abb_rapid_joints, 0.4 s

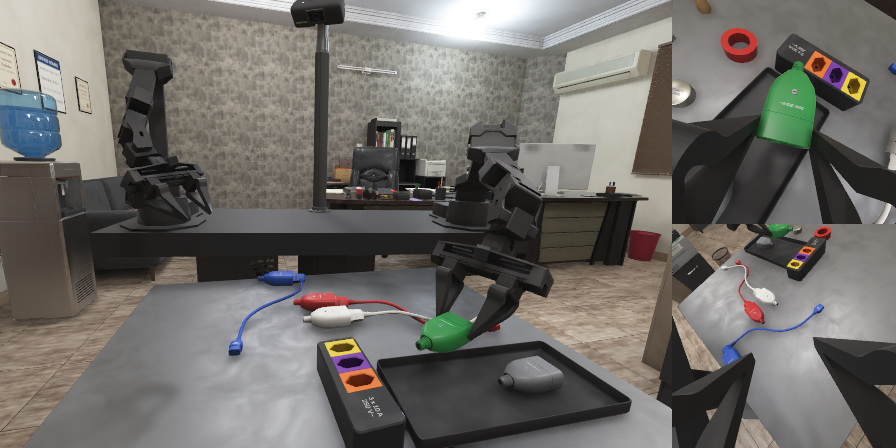R joints 13 -3 134 65 37 85, 388 -283 194, 31 63 -71, 86 -50 -7, 56. L joints 25 59 46 30 47 128, 646 122 91, 30 -53 -79, -87 -49 0, 43. Camera 994 -90 296, -97 13 -20, 12 99 3
T_ROB_R: MoveAbsJ [12.5,-3.3,133.6,64.9,37.3,84.7], vmax, fine, tool0;
T_ROB_R: g_MoveTo 56.3;
T_ROB_L: MoveAbsJ [24.5,59.2,46.3,29.8,46.7,128.4], vmax, fine, tool0;
T_ROB_L: g_MoveTo 43.3;

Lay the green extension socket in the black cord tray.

T_ROB_L: MoveAbsJ [22.7,64.0,42.6,30.2,45.2,128.2], vmax, fine, tool0;
T_ROB_L: g_MoveTo 33.0;
